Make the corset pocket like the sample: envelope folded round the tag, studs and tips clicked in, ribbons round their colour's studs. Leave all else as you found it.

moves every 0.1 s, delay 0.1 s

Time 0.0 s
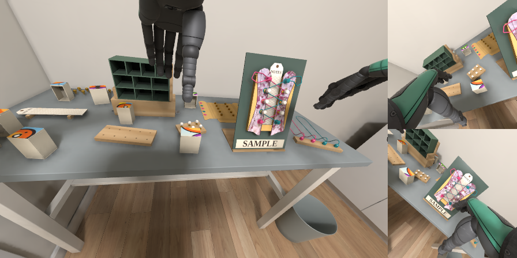C536 R574519302500600500472500596096t515488623i521606624m504606625r487607622l472604602e615501208 L491514310501600500528499404096t515512623i521394624m504394625r487393622l472396602e422485251 E482515

hold
R500498499 L500497499
R500493498e506500503 L500492498e500501504
R500486498501500500500e510496505 L501486498501500500500e501499506
R501481498e510488504 L501480498e502493504
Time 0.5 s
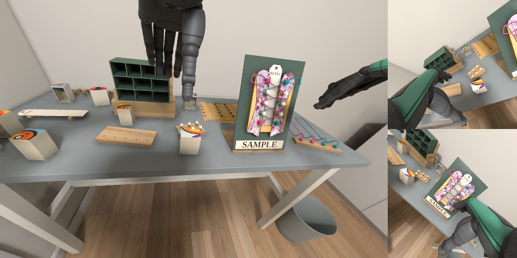C535 R574519303500600501472499596096t515488623i521606624m504606625r487607622l472604602e617504211 L490514311501600500528500404096t515512623i521394624m504394625r487393622l472396602e422488253 E482515

R501478498e509483505 L501477498e503489502
R500474499e509481507 L500474498e504487501
R500475500500500500500e508480506 L500475500e504486499
R500478500e507480503 L500479500e503485498
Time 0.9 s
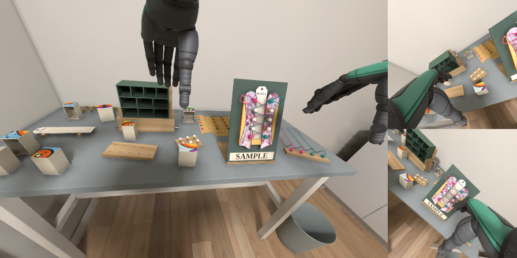C532 R572521309500600501472499596096t515488623i521606624m504606625r487607622l472604602e619509220 L489515316500600501529500404096t515512623i521394624m504394625r487393622l472396602e422495259 E482515

R500480500e506479502 L500480500e503484497
R499480500e506479502 L500479500501500500500e503484497
R499479500e505479502 L500479500e503484497
R500480500e505480502 L500481500e503484497
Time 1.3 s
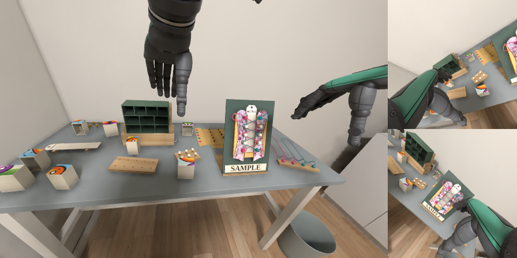C528 R570524315499600501471499596096t515488623i521606624m504606625r487607622l472604602e620512228 L487519322500600501529501404096t515512623i521394624m504394625r487393622l472396602e421501263 E482515

R500480500e505480502 L500481500e504484497
R500481500e505480501 L500480500e503483496
R499481500e504480502 L500480500e504483496
R500481500e504481502 L500481500e504485497
